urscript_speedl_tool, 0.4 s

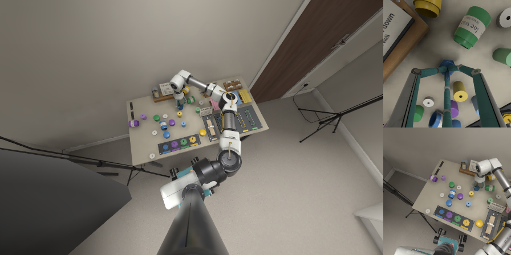R -103 979 582, -1 100 0, 52 0 -85, 5, tips 0 -7 200, 8 4 200, -8 5 200. Camera 1015, 0 93 36, 100 0 0

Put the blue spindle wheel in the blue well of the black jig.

speedl(in_tool([0.000, 0.002, -0.012, 0.00, 0.00, 0.00]), a=5)
rq_move(255)
set_thumb([0.000, 0.009, -0.009])
set_index([-0.017, -0.013, -0.013])
set_middle([0.019, -0.011, -0.011])
